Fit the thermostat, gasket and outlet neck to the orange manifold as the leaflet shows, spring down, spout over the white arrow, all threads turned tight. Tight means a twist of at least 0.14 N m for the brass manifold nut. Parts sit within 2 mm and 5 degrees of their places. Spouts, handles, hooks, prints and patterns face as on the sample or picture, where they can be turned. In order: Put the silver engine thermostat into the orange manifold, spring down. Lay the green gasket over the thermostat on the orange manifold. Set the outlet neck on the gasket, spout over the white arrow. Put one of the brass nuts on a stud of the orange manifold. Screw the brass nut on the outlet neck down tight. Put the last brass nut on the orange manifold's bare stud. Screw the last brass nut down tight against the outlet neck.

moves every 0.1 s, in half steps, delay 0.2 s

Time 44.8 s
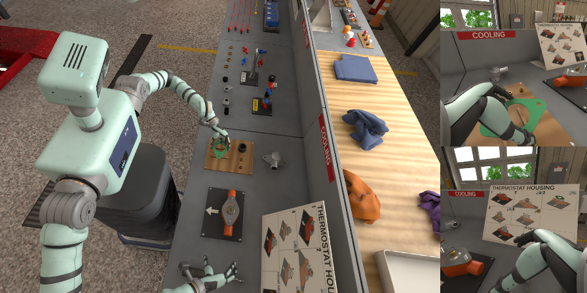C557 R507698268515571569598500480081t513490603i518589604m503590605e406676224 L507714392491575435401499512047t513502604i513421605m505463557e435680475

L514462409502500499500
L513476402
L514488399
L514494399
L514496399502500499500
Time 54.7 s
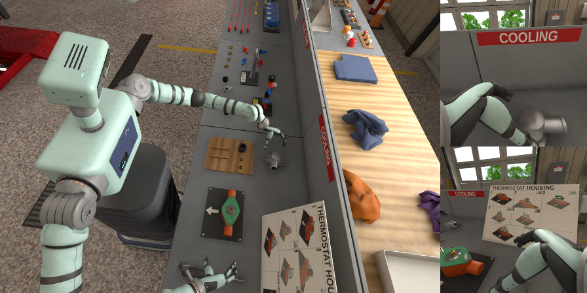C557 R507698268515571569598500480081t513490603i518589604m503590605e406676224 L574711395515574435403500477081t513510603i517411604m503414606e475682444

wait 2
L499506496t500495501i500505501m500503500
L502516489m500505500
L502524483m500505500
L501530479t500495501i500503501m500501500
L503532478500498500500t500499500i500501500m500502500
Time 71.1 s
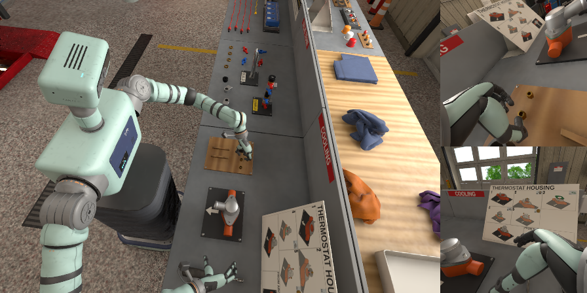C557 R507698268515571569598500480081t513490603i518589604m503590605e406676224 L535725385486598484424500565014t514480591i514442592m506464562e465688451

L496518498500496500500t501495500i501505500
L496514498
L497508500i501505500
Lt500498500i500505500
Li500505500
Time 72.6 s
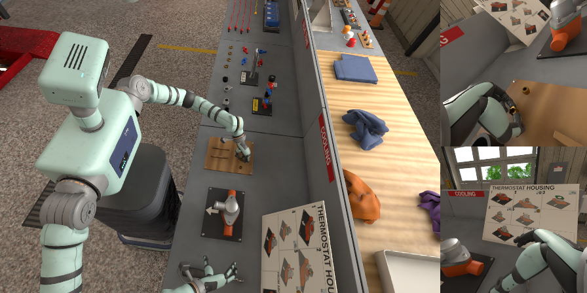C557 R507698268515571569598500480081t513490603i518589604m503590605e406676224 L534730384487598483419499558003t515473590i515452591m506464560e463691450

L498462501
L498468501
L498480501m500500498
hold
hold
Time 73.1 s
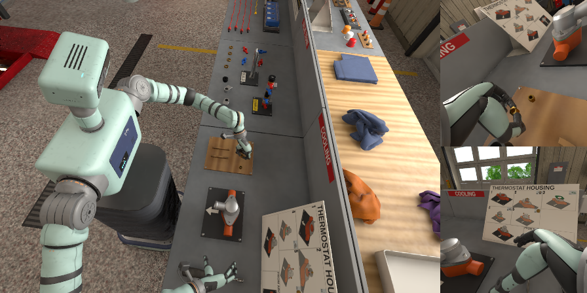C557 R507698268515571569598500480081t513490603i518589604m503590605e406676224 L534722384487598483419499558003t515474590i515452592m506464556e464688452

Lm500499498
L497496500
L496488491500496500500
L493474478500492500500
L487456457500488500500
L483442438500482500500
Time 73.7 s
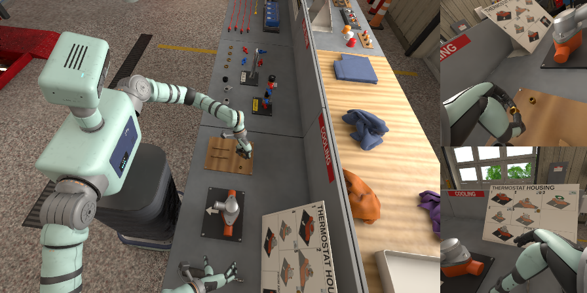C557 R507698268515571569598500480081t513490603i518589604m503590605e406676224 L534720383487598483418499557004t515474590i515452592m506463553e465687452

L479440423500478500500
L475450411499476498500e536502442
L473466402499476498500e534510426
L472480398500476500500e533512415
L472492398500476500500
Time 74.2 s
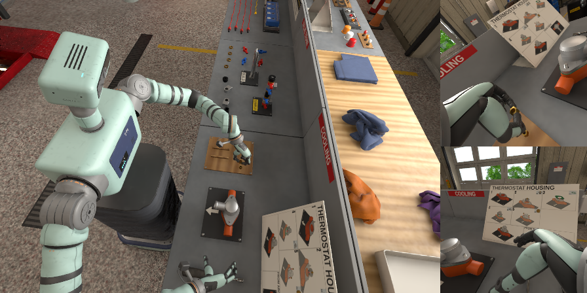C557 R507698268515571569598500480081t513490603i518589604m503590605e406676224 L530708368490598482410499544004t515474590i515452592m506463553e473686443

L472496398499476498500
L473498402499478498500
L475502414500480500500
L483516448498484501500
L493530480497488500500
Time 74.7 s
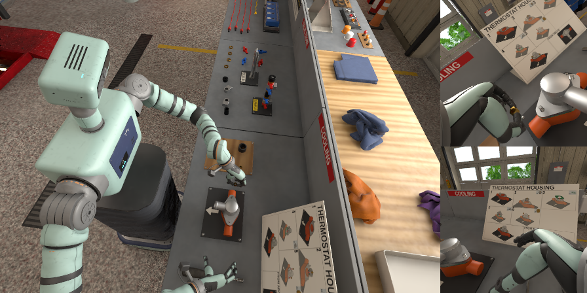C557 R507698267514571569598500480081t513490603i518589604m503590605e406676224 L522705337496598480402500521004t515474590i515452592m506463553e479689417

L497530500499494498500
L498518504
L498508504
L498500501500500500500
L498498501
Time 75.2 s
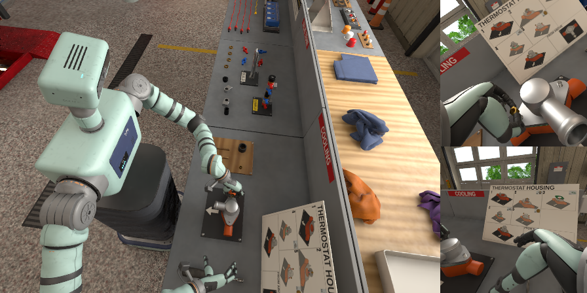C557 R507698268515571569598500480081t513490603i518589604m503590605e406676224 L520712329498598479401500512004t515474590i515452592m506463553e477692410

hold
hold
hold
hold
L500498503
L500500503
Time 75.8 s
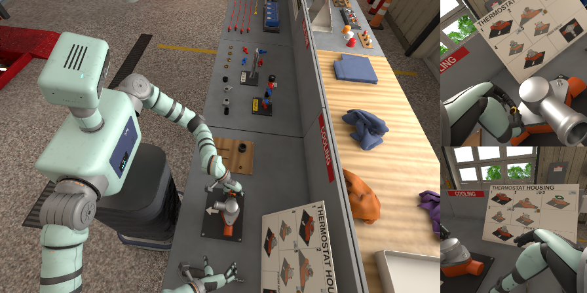C557 R507698268515571569598500480081t513490603i518589604m503590605e406676224 L520712329498598479401500512004t515474590i515452592m506463553e477692410

L498502504
L498504504
L498504501
L498504501
L497504502
L497502502
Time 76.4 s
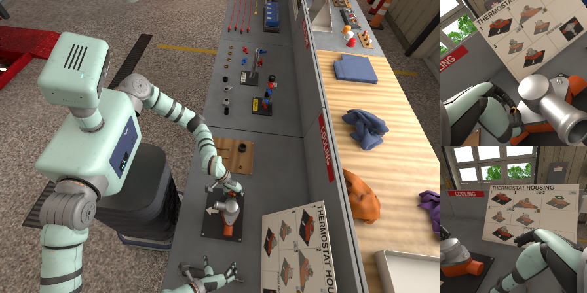C557 R507698267515571569598500480081t513490603i518589604m503590605e406676224 L521714329498598479401500512004t515474590i515452592m506463553e477692410

L498500501
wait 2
Lt500497499i501503498
Lt500501500i500501500
Li500499500
Lt500502500i500498500
Lt500502500i500497500
Lt500503500i500497500
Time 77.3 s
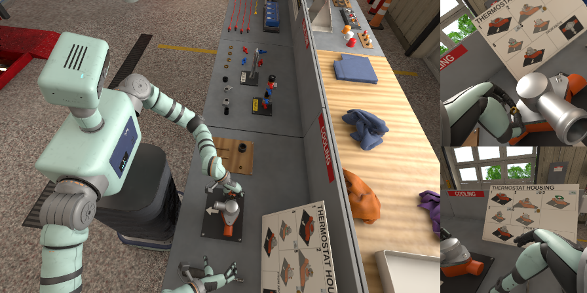C557 R507698267515571569598500480081t513490603i518589604m503590605e406676224 L521715329498598479401500512006t515475591i515451592m506463553e476693410

Lt500503500i499496500
Lt499500500i499496500m500501504
L497496510m500500505
L495492519m499499506
L489492521t500499500m499500505
L483496518m500500504
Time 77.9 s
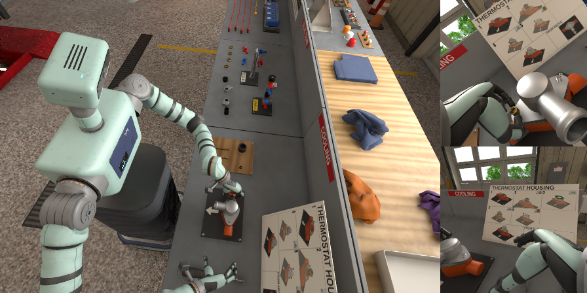C557 R507698267515571569598500480081t513490603i518589604m503590605e406676224 L520715330498598479401500512010t515477591i514446592m506463555e476693411

L483496498m500500502
L487496467m500500502e504494469
L501498459e512486463
R497498500 L520498470i501504498
L527496502i501503499
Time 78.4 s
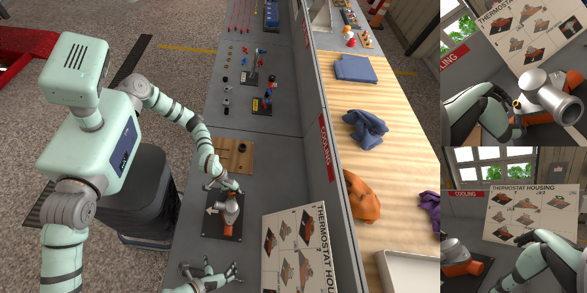C557 R507698268514571569598500480081t513490603i518589604m503590605e406676224 L518714331498598479401500511012t514476591i514441593m505463561e475694411

L519496538m500500501
L498498547
L475498534
L467498500
L478498464
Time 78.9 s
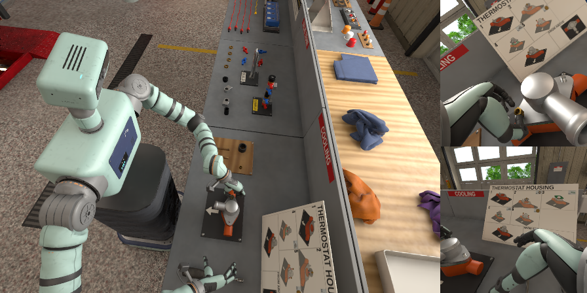C557 R507698267515571569598500480081t513490603i518589604m503590605e406676224 L521715332498598479401500512011t515478591i515445592m505463562e477692413

L500496457
L520496470
L527496502
L519496538e507492532
L496498548e499502541
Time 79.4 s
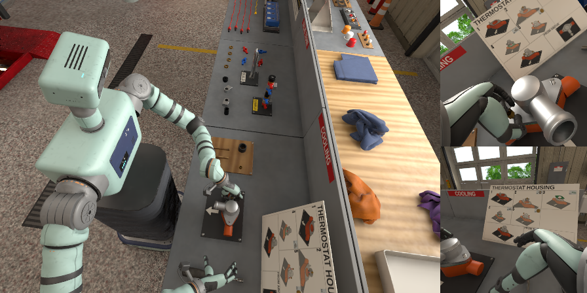C557 R507699267515571569598500480081t513490603i518589604m503590605e406676224 L520715326498598480401500511010t515476591i515445592m505463562e476692408

L475498534e489510526
L469498499
L478498464
L500498457
L520498470
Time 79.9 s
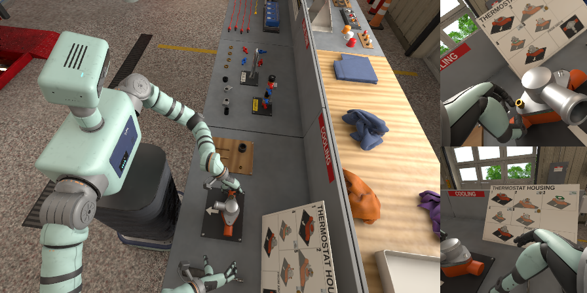C557 R507698268515571569598500480081t513490603i518589604m503590605e406676224 L518715333498598479401500512010t515476591i515445592m505463562e475693413

L525496503
L518496539
L498498547
L476496531
L469498499e494508499
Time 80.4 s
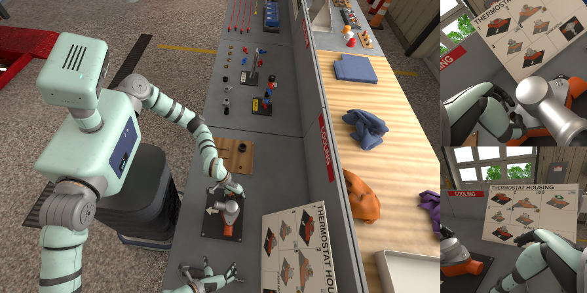C557 R507698267515570569598500480081t513490603i518589604m503590605e406676224 L522715329497598479401500512011t517478591i515445592m505463562e477692411

L478498464e503498470
L498496458
L520496470
L528496504
L518496539
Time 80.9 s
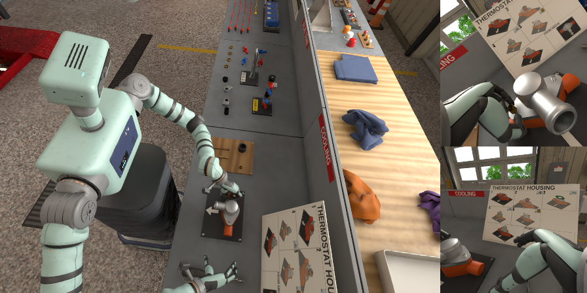C557 R507698268514571569598500480081t513490603i518589604m503590605e406676224 L518715328498598479401500511011t515476591i515443592m505463562e476693409

L496498548
L476498531
L469498499
L478498464
L498498458
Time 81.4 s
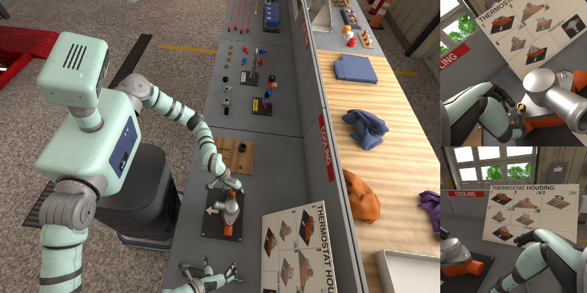C557 R507698268515571569598500480081t513490603i518589604m503590605e406676224 L520715333498598479401500512010t515477591i515445592m505463562e476693414

L520498470e516480475
L528496504e515482503
L518496539e506494531
L495498546
L476498531
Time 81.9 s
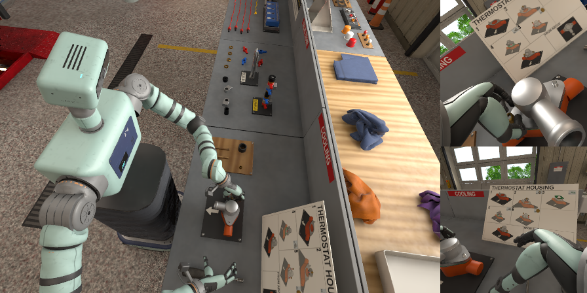C557 R507699267515571569598500480081t513490603i518589604m503590605e406676224 L522715327498598480401500512010t515476591i515445592m505463562e477691409

L469496499
L478496464
L500498457
L520498470
L526496505i500502499
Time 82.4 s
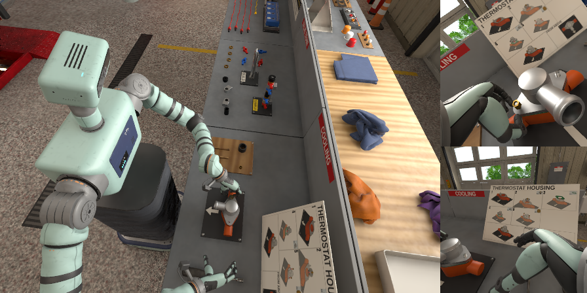C557 R507698268514571569598500480081t513490603i518589604m503590605e406676224 L518715330498598479401500511011t515476591i514442593m505463562e476693411

L518496539
L498498547
L476498531e492508526
L469498499
L478496464
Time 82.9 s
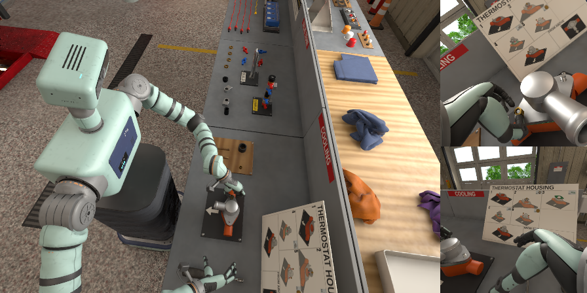C557 R507698267515571569598500480081t513490603i518589604m503590605e406676224 L521715332498598479401500512011t515478591i515445591m505463562e476692413

L498496458
L519498473
L528496504
L519496538
L495498546
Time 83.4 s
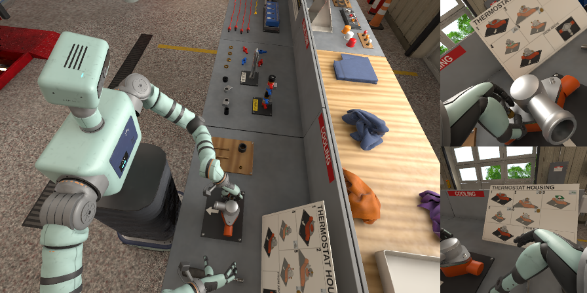C557 R507699267515571569598500480081t513490603i518589604m503590605e406676224 L520715326498598480401500511010t515476591i514445592m505463562e477692408

L474498532
L469498499
L479498466e504498469
L500496457
L520496470
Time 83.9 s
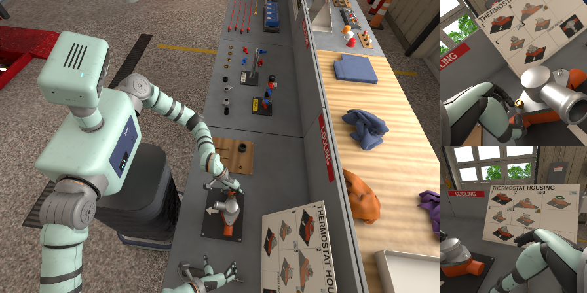C557 R507698268514571569598500480081t513490603i518589604m503590605e406676224 L518715332498598479401500512010t515477591i515445591m505463562e475694413

L526496505
L518496539
L502498546
L490498530
L486498511t499498499
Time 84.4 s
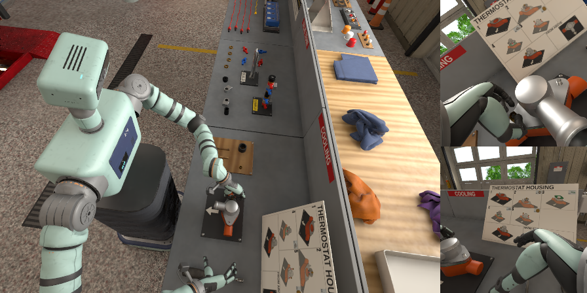C557 R507698267515571569598500480081t513490603i518589604m503590605e406676224 L522715329497598479401500512012t517478591i515445591m505463562e477691411

hold
hold
hold
L497496502
L492496503
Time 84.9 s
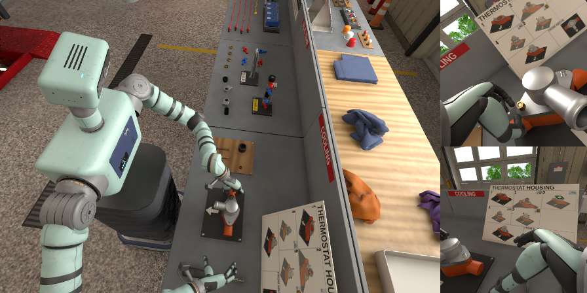C557 R507698268515571569598500480081t513490603i518589604m503590605e406676224 L520715333498598479401500512009t514476590i515445591m505463562e476693414

L484496505
L480496490
L485498464
L501498459i500501500
L519498473i501505499e515480476
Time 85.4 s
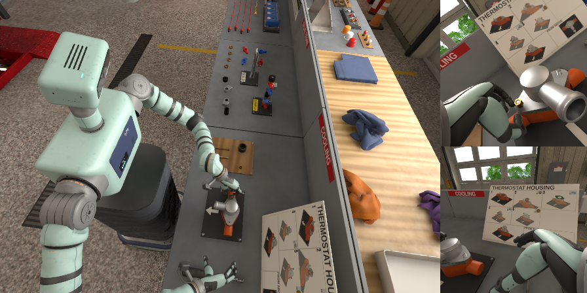C557 R507698268515571569598500480081t513490603i518589604m503590605e406676224 L518715332498598479401500511010t514476590i514444592m505463562e475694414

L526496505e514482505
L518496537e504494532
L497498545e496506538
L477498533
L469498499i500499500
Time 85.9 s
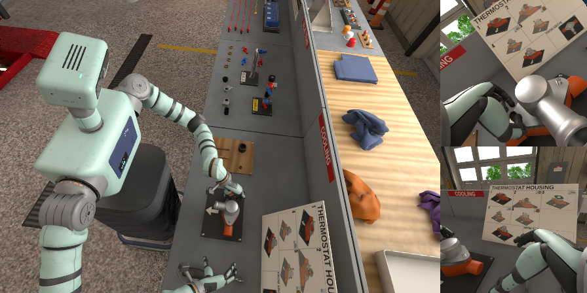C557 R507699267515571569598500480081t513490603i518589604m503590605e406676224 L521715328498598480401500512009t515476590i515445592m505463562e477691411

L478498464
L498496458
L520496470500500500500i501505498
L528496504i500504499
L518496539i500501500
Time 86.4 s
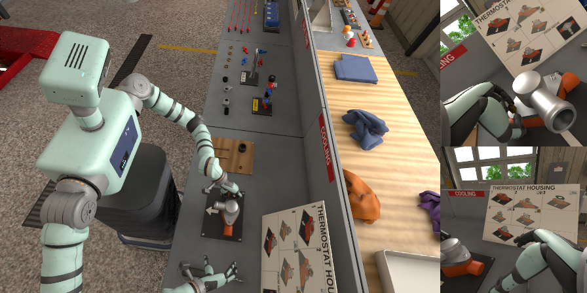C557 R507698268514571569598500480081t513490603i518589604m503590605e406676224 L518716328498598479401500511010t514476590i514442592m505463562e476693409

L496496548
L476498531
L469498499
L478496464e503498470
L498496458
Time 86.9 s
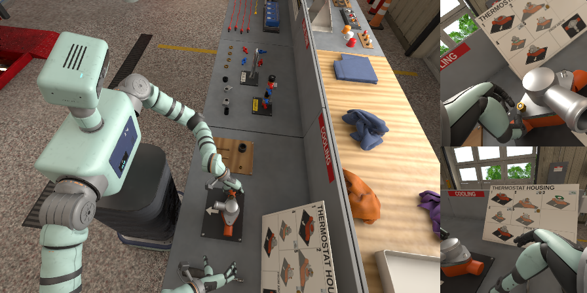C557 R507698268515571569598500480081t513490603i518589604m503590605e406676224 L520715333498598479401500511010t515476590i515445592m505463562e476693414

L520498470
L528496504i500504498
L518496539i500501499
L498498547
L476498531
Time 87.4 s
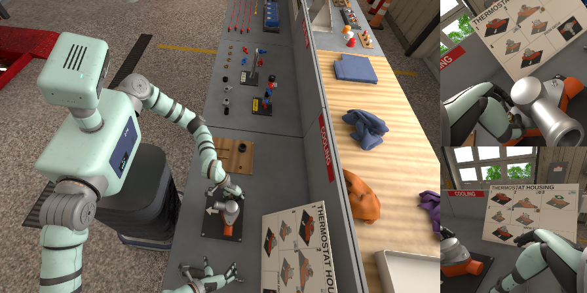C557 R507699267515570569598500480081t513490603i518589604m503590605e406676224 L521715327498598480401500511009t514476590i515445592m505463562e477691409

L468498497
L478498464
L498496458
L518496471i501505499e517480477
L528496504
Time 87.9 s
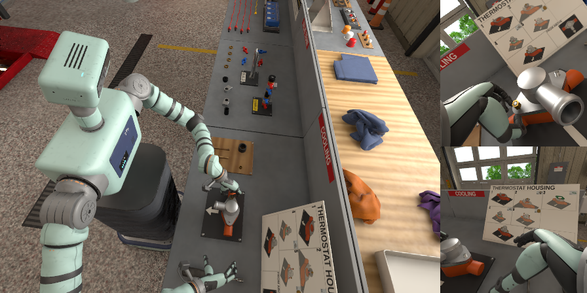C557 R507698268514571569598500480081t513490603i518589604m503590605e406676224 L518715330498598479401500511011t514476590i514441592m505463562e475693411

L519496538i500501500
L498496547
L475498534
L467498500
L478498464
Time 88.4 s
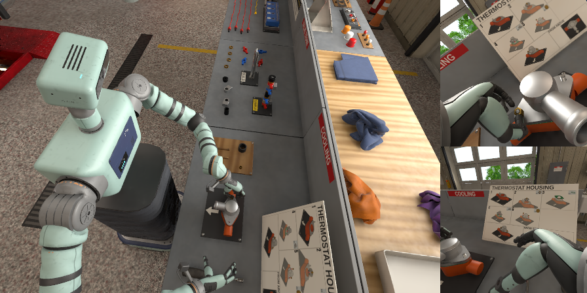C557 R507698267515571569598500480081t513490603i518589604m503590605e406676224 L521715332498598479401500511010t515477591i515445591m505463562e477692413

L500496457
L519496468
L527496502i501504499
L518496537i500501500
L502498546e500500540
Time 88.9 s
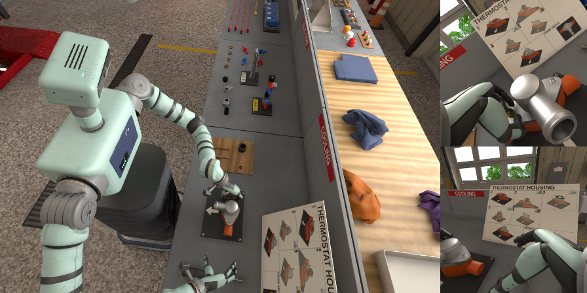C557 R507698267515571569598500480081t513490603i518589604m503590605e406676224 L520715327498598480401500511010t514476590i514444592m505463562e477692408

L490498530
L486498511
hold
hold
hold
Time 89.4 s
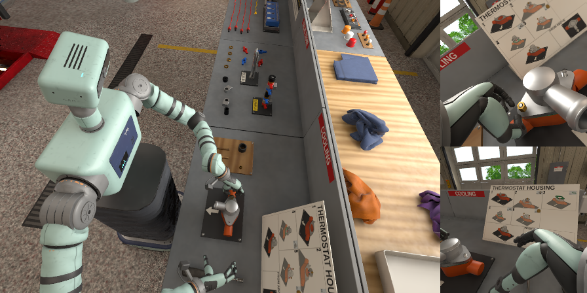C557 R507698268514571569598500480081t513490603i518589604m503590605e406676224 L520715333498598479401500511009t514476590i514445592m505463562e477692415

L498496504
hold
hold
L498498504
hold
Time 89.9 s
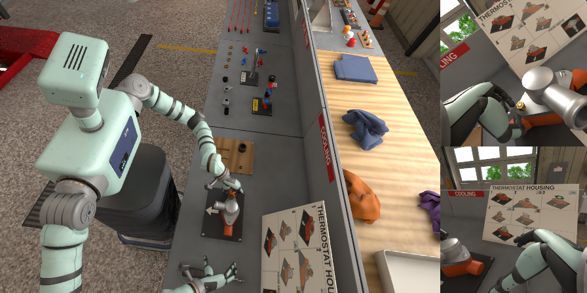C557 R507698268515571569598500480081t513490603i518589604m503590605e406676224 L520715333498598479401500511009t514476590i514445592m505463562e477692415

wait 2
L498496501498494501500
L499496498500486503500
L498496494502472506500
L497496490502460509500t500498500i500503500
L496498488502456509500t500496500i500505500e500496447
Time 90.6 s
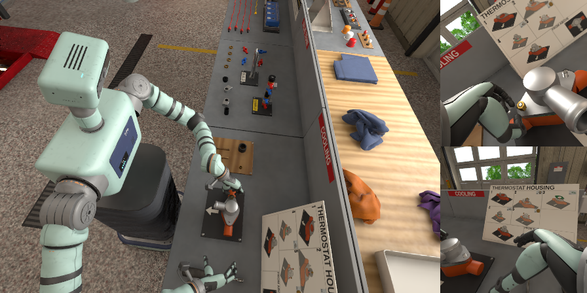C557 R507698268515571569598500480081t513490603i518589604m503590605e406676224 L520715333498598479400499506009t514476590i514445592m505463562e476693413

L496498491502458509500e511480459
L498496494499468506500t500497500i501505500e511482472
L499496498500480503500t500498500i500501500e507488482
L497496500500490503500t501499499i501504498
L497496500500502500500t502490494i503512492m500500498
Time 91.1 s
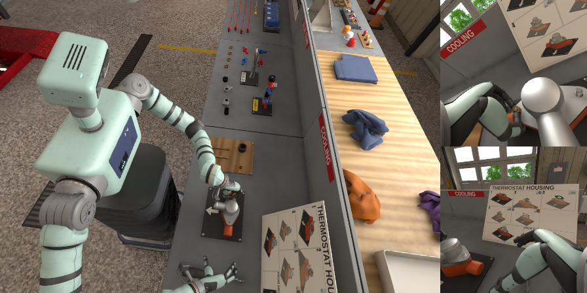C557 R507698267515571569598500480081t513490603i518589604m503590605e406676224 L520715330498598479405491470004t514473590i515449592m505463562e476691401

L497496500500530493500t503482488i505519486m500500497
L496496501499556488500t503480487i503521484
L496496501497566487500t503480487i499521484m500500497
L495498504498568484500m500500497
L495498504498570484500i505523483
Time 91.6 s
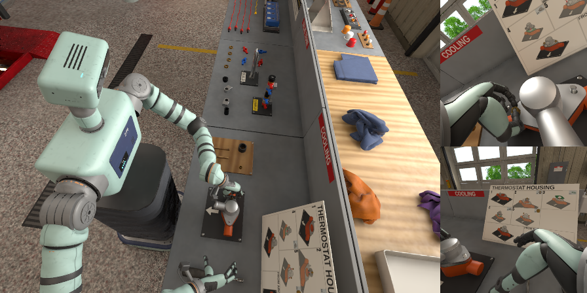C557 R507698268514571569598500480081t513490603i518589604m503590605e406676224 L520715330498598479402494480002t514471589i519450592m505463560e479689406

L497498502497570487500t504480487m500500497
L497498502497570487500
L497498502498566484500t502484490i504519487
L497498502497546490500t499494497i501508496m500500501
L496498501498524494500t497500500i500500499
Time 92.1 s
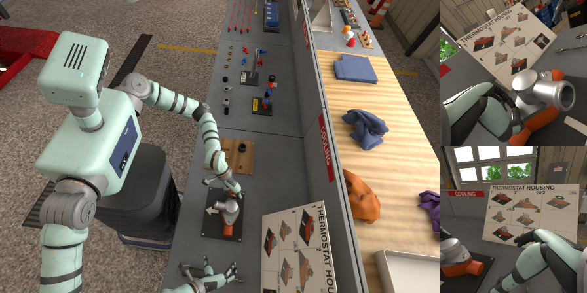C557 R507698268515571569598500480081t513490603i518589604m503590605e406676224 L520715330497598479413508549002t517471590i515449593m505463556e482683422

L496498501500510497500t497501500i500499500
Lt498502500i500498500
Lt499503500i500498500
Lt499507500i499494499m500500501
L500490503t499505500m500500503
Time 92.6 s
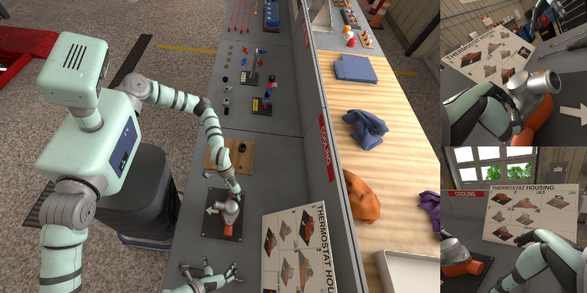C557 R507698267515571569598500480081t513490603i518589604m503590605e406676224 L520715329498598479427513567004t515472590i515447593m505463557e483680426

L498480504500494500500m500500504
L498474507501480504500i500500499m500500504
L499474508500468507500t500501501
L500476510502458509500
L500478513500452510500i500501500m500500501
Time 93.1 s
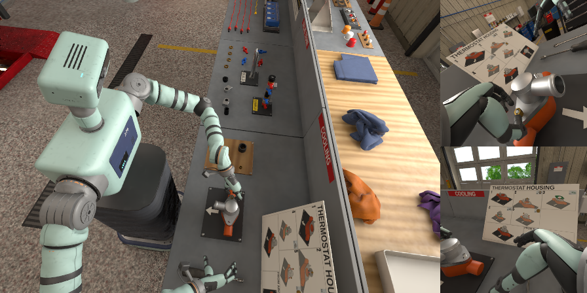C557 R507698268515571569598500480081t513490603i518589604m503590605e406676224 L520712330498598479422511562012t515477590i514442592m505463561e484679426

L498484511500462507500
L498490507501476504500
L499494506
hold
L497498502500500500500
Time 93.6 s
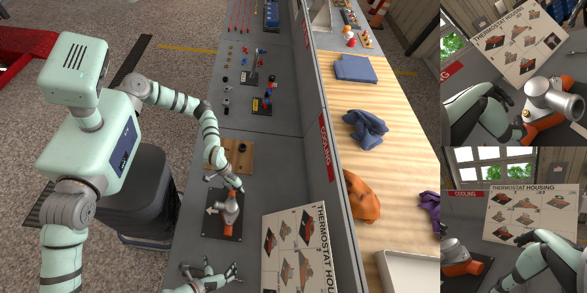C557 R507698267515571569598500480081t513490603i518589604m503590605e406676224 L520708333498598479405504531012t515478591i514443591m505463562e484680422

hold
L498496501
Ri499500500m500494500
Ri498500500m500472495
Ri496500500m501453477
Ri496500500m502455463
Rm502473465
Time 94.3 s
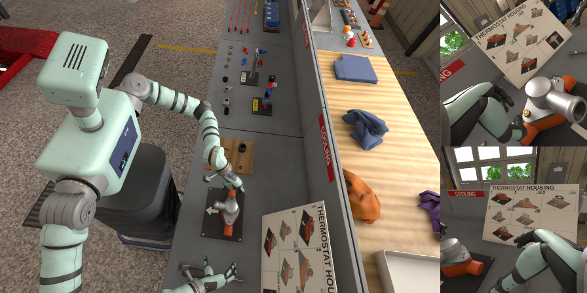C557 R507698268515571569598500480081t513490603i517589604m503581605e406676224 L520708333498598479405504530012t515478591i514443591m505463562e484680421

hold
hold
Rm500500495
R498496504t500502501i500497501 L498496504t500503500i500497500
R499492516498498501500t500508501i500492499 L499492516497498500500t499508500i499492500
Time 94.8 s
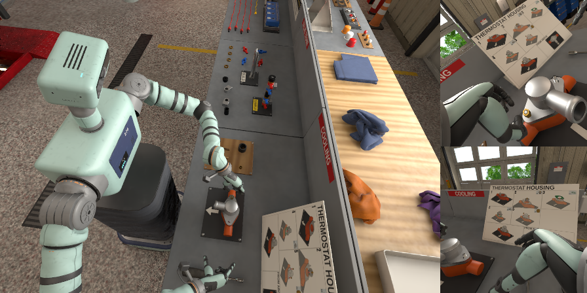C557 R507698268515571569598500480060t513489603i513588604m505537566e406676224 L520708333498598479405504530012t515478591i514443591m505463562e484680421

R501486532496496501500t500511498i500488494 L501484532494494502500t498512501i498487501
R506480554493494500500t500512494i500488490 L504474558490488503500t498516507i498483508
R509474571491490502500i500490487 L506464581485486507500t499516511i499482513
R510472583488488501500i500490491e563498507 L509460594482484506500t499518512i500483511
R513474586488488501500t497498492i501490495e569502515 L509464601481482505500t502516506i501488504e468482593
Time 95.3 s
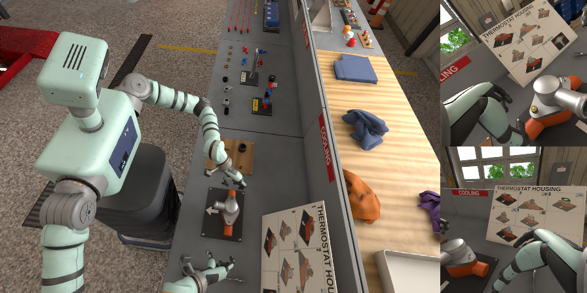C557 R508697274512573568598500482044t512499602i513574600m505537563e410675224 L521705339498597475403504526029t513489593i512431594m505463562e483680428

R514478587488488501500i501490499e576500520 L509474604481482505500t500510501i501493500e456482594
R516482591488488501500t499499487i501495500e583500527 L508480607481482505500t500505499e444486591
R521490597487488500500t499506491i500496500e592504538 L508490607481480505500
R525496602486486501500t501511495e595504548 L508496607481480502500
R525498602486486501500t501511497e594502557 L510500608481482502500
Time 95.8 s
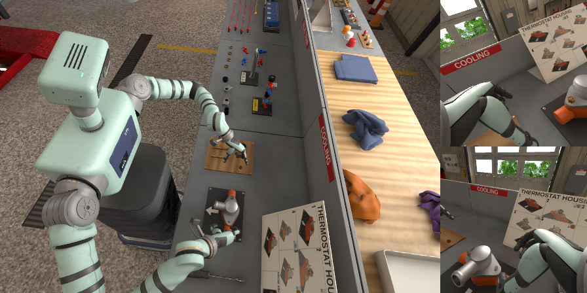C557 R512691297503580560600500494030t513506596i514560592m505537563e430674228 L524697366499590457400503509059t513509603i513412604m505463562e472676454

R525500602486486498500t500505499 L510500608481482502500
R525502602488486497500 L508500607482482499500
R525500602486486498500t500501500 L507500605482482499500
R525500602486486498500t501502500e576488583 L506500601482482499500
R526502601488486497500t500501500i500498500e569478583 L506498591483482498500
